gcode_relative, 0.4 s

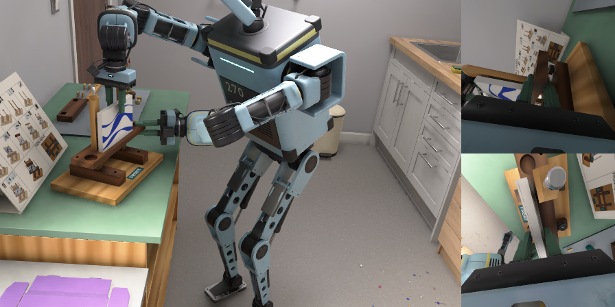R 561 -73 236, 0 -1 -100, 54 -84 1, 27. L 447 -141 118, 89 -46 0, 0 0 -100, 20. Base. Camera 1156 1114 765, -60 -66 -45, -77 64 8

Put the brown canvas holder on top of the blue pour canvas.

T1 G91 G1 X-0.1 Y-0.2 Z19.2
T2 G91 G1 X0.0 Y0.0 Z0.0 A0.0 B0.0 C0.0 S13.8
